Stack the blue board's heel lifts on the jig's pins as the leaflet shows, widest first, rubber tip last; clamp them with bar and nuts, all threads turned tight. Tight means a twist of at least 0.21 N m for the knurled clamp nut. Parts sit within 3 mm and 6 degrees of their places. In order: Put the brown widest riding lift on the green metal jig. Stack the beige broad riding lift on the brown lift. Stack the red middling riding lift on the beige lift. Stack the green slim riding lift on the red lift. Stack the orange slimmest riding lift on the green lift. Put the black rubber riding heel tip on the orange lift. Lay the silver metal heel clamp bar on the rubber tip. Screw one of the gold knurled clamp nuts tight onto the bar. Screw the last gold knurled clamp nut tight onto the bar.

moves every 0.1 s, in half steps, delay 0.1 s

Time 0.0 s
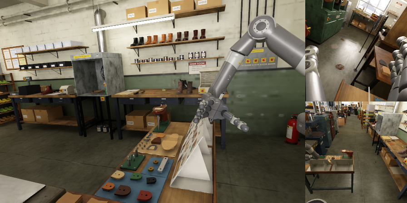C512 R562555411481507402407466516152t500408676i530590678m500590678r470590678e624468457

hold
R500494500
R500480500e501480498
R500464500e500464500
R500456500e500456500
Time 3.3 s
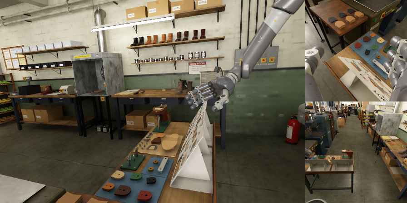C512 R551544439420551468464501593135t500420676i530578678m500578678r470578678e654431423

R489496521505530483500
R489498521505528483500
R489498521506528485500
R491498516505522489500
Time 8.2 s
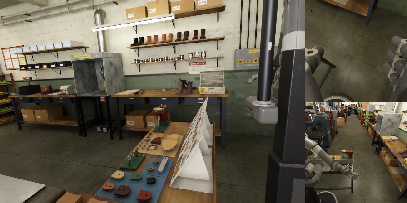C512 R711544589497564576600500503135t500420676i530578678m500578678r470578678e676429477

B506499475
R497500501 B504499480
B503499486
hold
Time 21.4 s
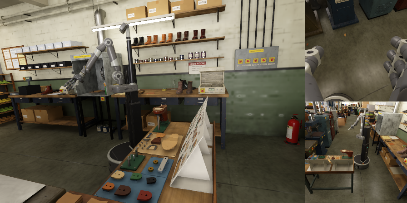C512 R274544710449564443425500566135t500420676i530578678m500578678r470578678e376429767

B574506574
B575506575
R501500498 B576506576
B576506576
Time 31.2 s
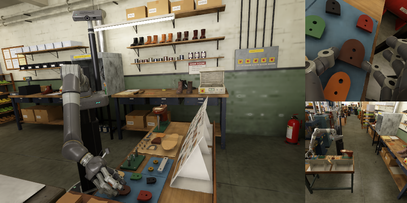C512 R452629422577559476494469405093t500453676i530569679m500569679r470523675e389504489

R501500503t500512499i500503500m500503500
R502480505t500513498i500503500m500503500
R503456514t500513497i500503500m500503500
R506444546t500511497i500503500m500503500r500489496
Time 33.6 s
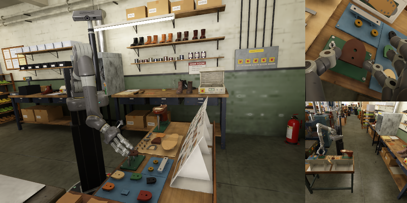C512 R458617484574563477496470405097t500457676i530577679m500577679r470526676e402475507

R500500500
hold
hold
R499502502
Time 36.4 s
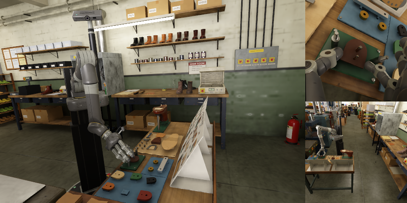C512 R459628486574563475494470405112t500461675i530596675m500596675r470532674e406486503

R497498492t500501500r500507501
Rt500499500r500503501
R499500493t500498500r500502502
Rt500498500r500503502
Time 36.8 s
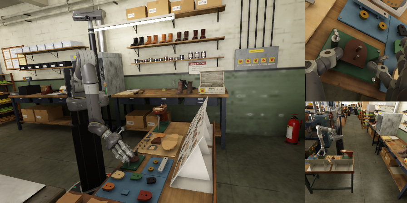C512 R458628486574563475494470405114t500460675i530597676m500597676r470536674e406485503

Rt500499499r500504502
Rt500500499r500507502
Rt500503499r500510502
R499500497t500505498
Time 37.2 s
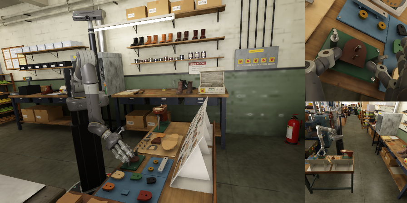C512 R458628485574563475493470405116t500457674i530597675m500597675r470535675e406485503

R499500497503500499500t500507498r500510501
R499500497506502496500t500507499
R497500497t500506500r500509501
R495502496503502497500t500504501
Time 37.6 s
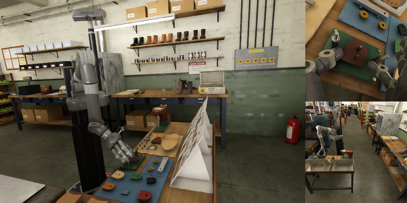C512 R458628486574563476492472404112t500461673i530597675m500597675r470538676e406486503

R496500494t500501502r500507500
Rt500498502r500505500
Rt500496501r500501499
Rt500496500r500498500
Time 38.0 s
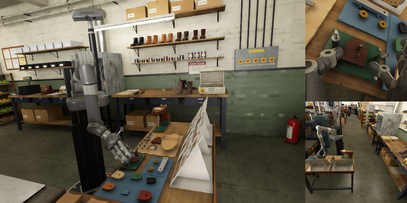C512 R458628486575562476491474404113t500461675i530597675m500597675r470542675e405486502

Rt500497499r500495500
Rt500498498r500493500
Rr500496502
Rt500503499r500492500
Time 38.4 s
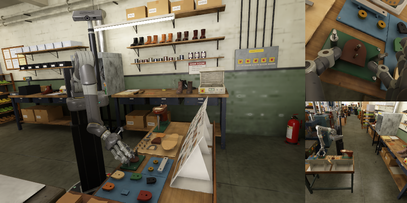C512 R458628485575562476491474404117t500457675i530597675m500597675r470537675e405486502

Rt500503500r500490498
Rt500502501r500490498
Rt500504501r500490497
Rt500506500r500490497
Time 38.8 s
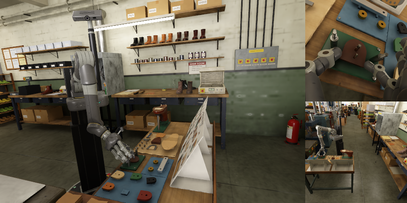C512 R458628485575562476491474404117t500457674i530597675m500597675r470529675e405486502

Rt500508500
Rt500510499
Rt500510498
Rt500508498
hold
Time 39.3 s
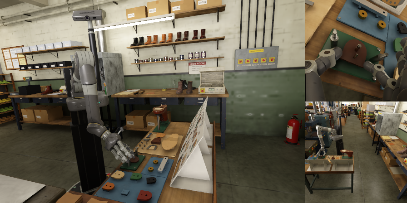C512 R458628485575562476491474404115t500459675i530597675m500597675r470528675e405486502

hold
R500492500
R500484500
R500482500
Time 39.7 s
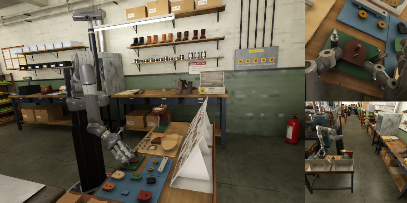C512 R458627485575562476491474404114t500460675i530597675m500597675r470527674e404484503

R498482499t500495501e488482503
R500482500
R500482500
R500482500
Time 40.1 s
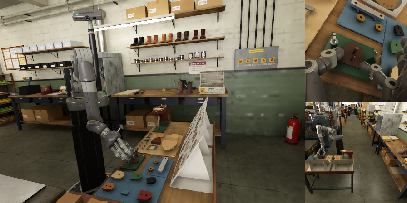C512 R458623485575562476491474404114t500460675i530597675m500597675r470520672e403482504

R500482500
R503482499497500501500
R504484500497498503500
R506488501494498504500
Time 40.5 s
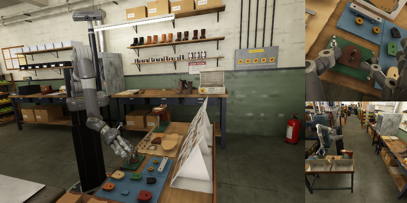C512 R458619485574562475491472404117t500457675i530597675m500597675r470520672e403477507

R507492499491498505500
R505496498492500503500
hold
hold
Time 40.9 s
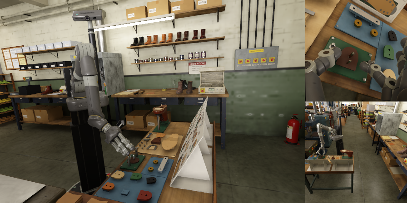C512 R459617485573563473493467406117t500456675i530597675m500597675r470520672e405475509

hold
Rr500504502
Rr500510503
Rr500510503
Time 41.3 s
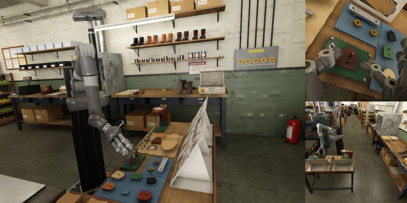C512 R459617485573563473493467406117t500456675i530597675m500597675r470521673e405475509

Rr500510503
Rr500509502
Rr500508502
Rr500506502
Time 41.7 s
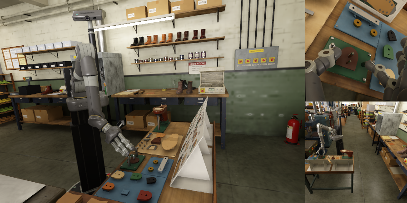C512 R459617485573563473493467406117t500457675i530597675m500597675r470533676e405475509

Rt500501500
Rr500505502
Rr500507502
Rr500509502
Rr500510501
R499496497
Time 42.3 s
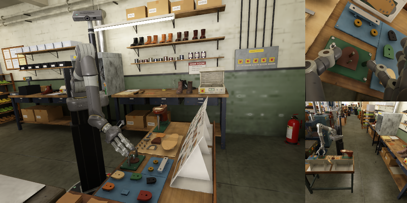C512 R459617485573563473493468406116t500457675i530597675m500597675r470537678e405475509

R494478499
R485458494
R471458466500504500500r500504500
R462472432501510498500r500496500e455480489
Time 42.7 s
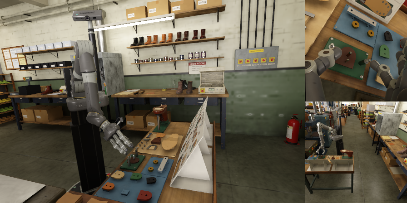C512 R456611483572563471491467406116t500457675i530597675m500597675r470545679e401469511

R459500408501512498500r500494499
R461522403501512498500t500501500
R464538411501512498500
R466544421499512497500r500498500
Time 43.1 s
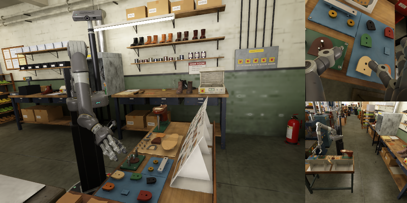C512 R448613465571562466483468407116t500458675i530597675m500597675r470540678e395471506

R474538439499508497500t500501499
R483526458500506500500
R492514479
hold
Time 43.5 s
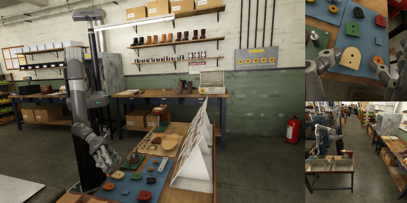C512 R443620452569561463478469408115t500459675i530597675m500597675r470539678e393481499

Rt500499500
hold
R500502500e493502497
R499514502
R499526502498502499500
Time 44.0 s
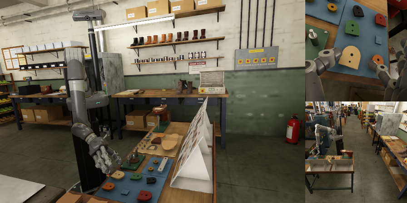C512 R443621452569562462478468408115t500458674i530597675m500597675r470538678e392481499

R501534503
R499538502
R496528498
R495516496
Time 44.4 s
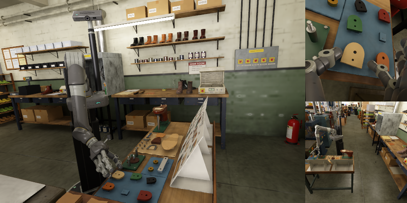C512 R443628453569561461477468408115t500458674i530597675m500597675r470538678e393488496

hold
hold
Rt500501500
Rt500500501
Rr500494501
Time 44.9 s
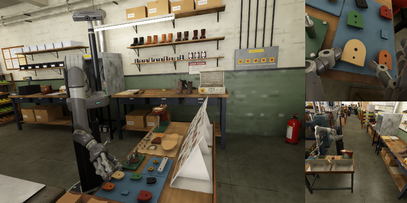C512 R442630452569561461477468408115t500459674i530597675m500597675r470538678e393490495

Rr500492499
Rr500490498
Rt500501499r500490498
Rt500501498r500490498
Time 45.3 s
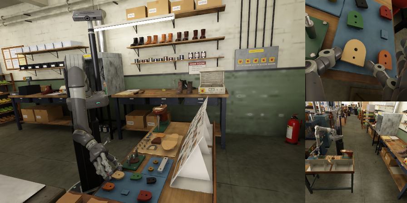C512 R442630452569561461477468408115t500458675i530597675m500597675r470530677e393490495

Rr500490497
Rt500501498r500490497
Rt500503498r500490497
Rt500505499r500490497
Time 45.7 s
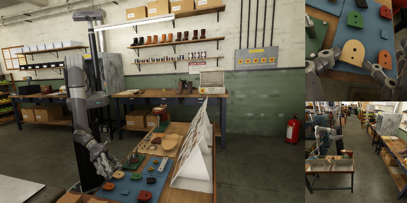C512 R442630452569561461477468408117t500457674i530597675m500597675r470524676e393490495

Rt500507500
Rt500509501
Rt500508502
hold
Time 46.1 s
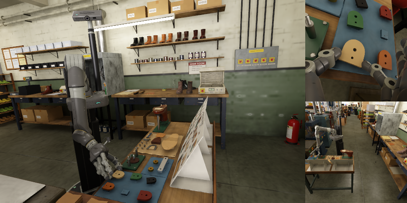C512 R442630452569561461477468408116t500457675i530597675m500597675r470523676e393490495

R501498498
R502482501t500499499
R502462505t500499498
R508442521500498500500t500497498
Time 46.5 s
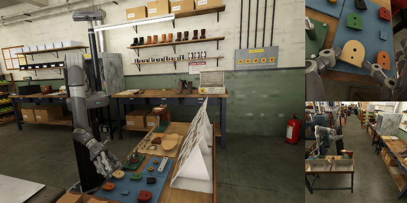C512 R442627452569561461477468408118t500456676i530597675m500597675r470522675e393488496

R518432538500494500500t500500498
R531438559501492503500t500505498e504432541
R538454575501490503500t500510499r500494498
R541474583501490503500
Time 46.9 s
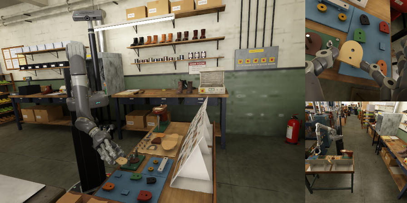C512 R447613463570562464481468407121t500453674i530597675m500597675r470519674e394475503

R544492586501488503500
R542506581501488503500t500506501
R534514569502492501500t500509501
R521526544502494501500t500510501
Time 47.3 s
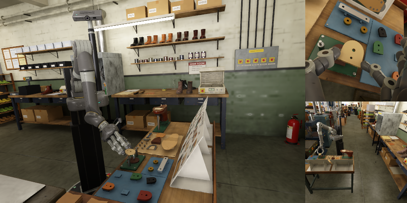C512 R457613482571564471490468406119t500455676i530597675m500597675r470521675e403471511

R507532518t500513499e513528486
R500522504t500513498
R500506500t500510498
hold
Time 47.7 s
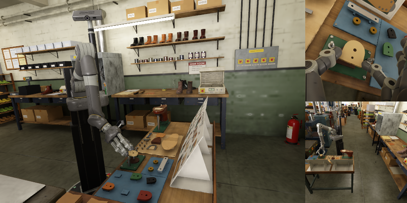C512 R458617485572564472491468406115t500458676i530597675m500597675r470524676e405475509

hold
R498502499502498496500
R496504498501496492500
R496504498502494490500
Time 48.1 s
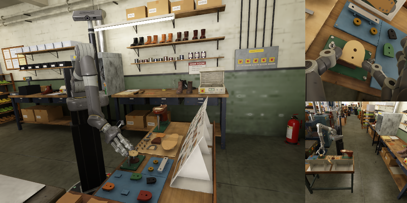C512 R458618485573563473492469405115t500458676i530597675m500597675r470524676e404475508

R498506499501494492500
R499510502
R499512502
R500514500
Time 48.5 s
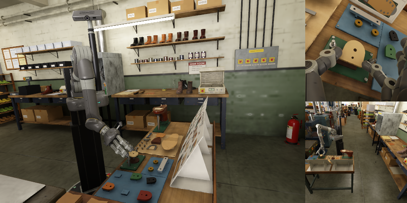C512 R458619485577560476493470405115t500458676i530597675m500597675r470524676e402479505

R498514499
R500510500
hold
hold
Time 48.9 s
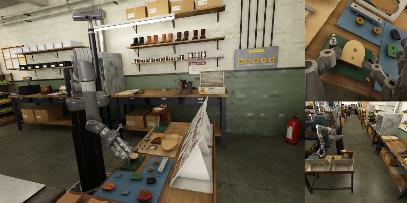C512 R458622485577560476493470405115t500458676i530597675m500597675r470524676e403482503

hold
R500512500
R500524500
R501528498
R501524498
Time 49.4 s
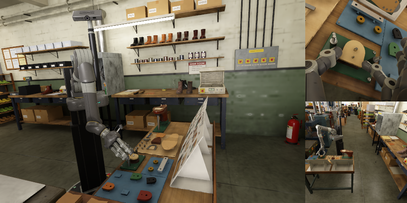C512 R458624485577560476493470405115t500458676i530597675m500597675r470524676e403484502

R500514500
R500506500
hold
hold
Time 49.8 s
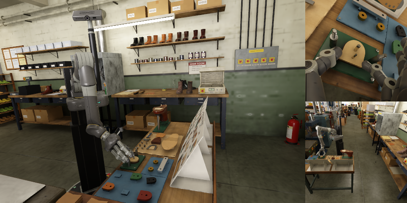C512 R458628485577560476493470405115t500458676i530597675m500597675r470524676e404488501

Rt500494500r500505500
Rt500491500r500504499
Rt500488500r500504499
Rt500490499r500505499
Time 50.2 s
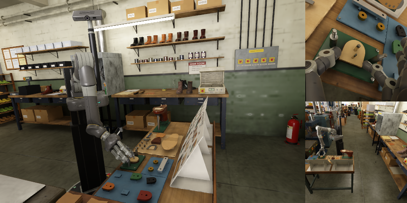C512 R458628485577560476493470405119t500455676i530597675m500597675r470526675e404488501

Rr500507501
Rt500496500r500507501
Rt500501501
Rr500503500
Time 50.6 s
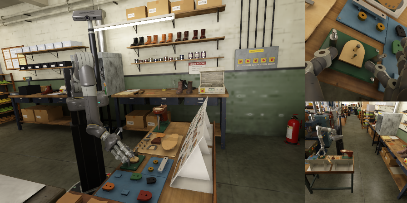C512 R458628485577560476493470405125t500449675i530597675m500597675r470533676e404488501

Rr500505500
Rr500506501
Rr500507501
Rr500507501
R501498498r500508501
R498478499
R494454498r500500501e481454514
R494428493r500497500
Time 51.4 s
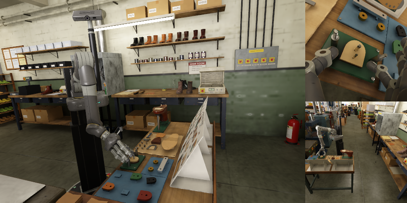C512 R457626485576560476493471405124t500450676i530597675m500597675r470537676e404486502

R496420483r500493500
R509444447498500499500r500497501
R524476412498498499500
R532496394498498499500e486514483
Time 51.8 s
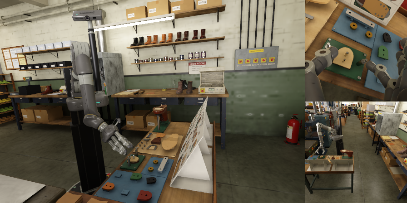C512 R457612480577559475493469405124t500450676i530597675m500597675r470533676e399473507

R530500393r500501501e488524477
R531500396498500499500e494530478
R533506397497500501500e499538476
R533512397496500500500e504546476
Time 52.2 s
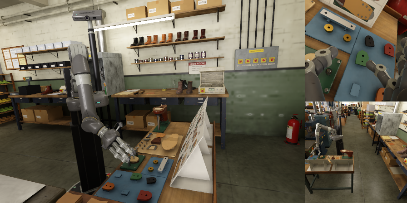C512 R464611457577559476494469405124t500450676i530597675m500597675r470535678e396477503

R532516399
R532520400498500499500
R532522400
R528524403496500500500
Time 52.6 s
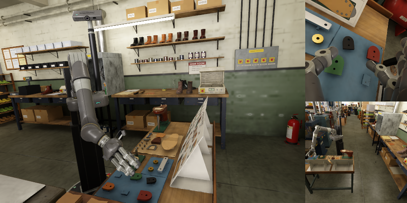C512 R472616431577558476495467406124t500450676i530597675m500597675r470535678e398493496

R527522411
R522516433
R514510456
R508506477
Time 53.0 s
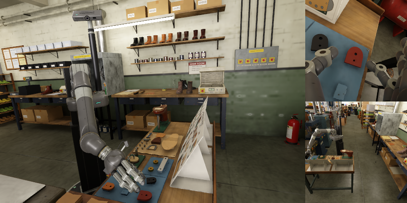C512 R477620415577558475496466406124t500450676i530597675m500597675r470535678e400505493

R502502494498500499500
hold
hold
R502514496500498500500
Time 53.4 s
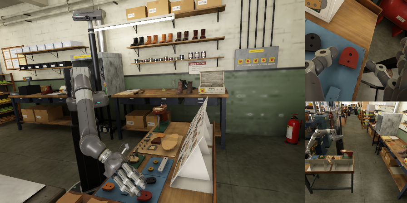C512 R478620412578558475496465406124t500450676i530597675m500597675r470535678e400508492

R501528492502496501500
R501536492504494502500
R501534492504494502500
R499524491
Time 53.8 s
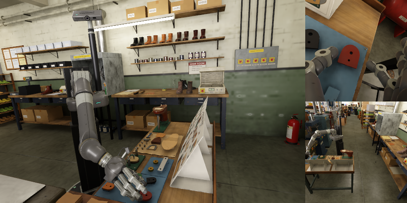C512 R478626411578559479499467406124t500450676i530597675m500597675r470535678e401517491

R498514490
hold
hold
R500502500
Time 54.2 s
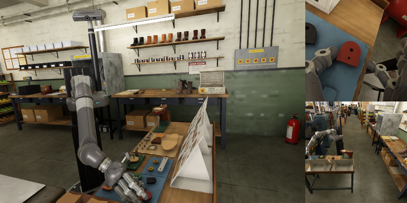C512 R478629410578559480500468405124t500450676i530597675m500597675r470535678e400520491

hold
Rr500495501
Rr500491499
Rr500491498
Rr500491498
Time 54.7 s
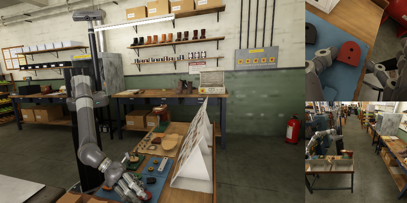C512 R478629410578559480500468405124t500450676i530597675m500597675r470531678e400520491

Rr500491498
Rr500491497
Rr500491497
Rr500491497
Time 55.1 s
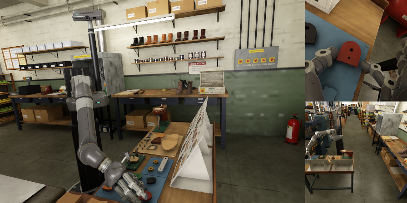C512 R478629410578559480500468405124t500450676i530597675m500597675r470520675e400520491

Rr500491497
Rr500491496
Rr500491496
Rr500491496
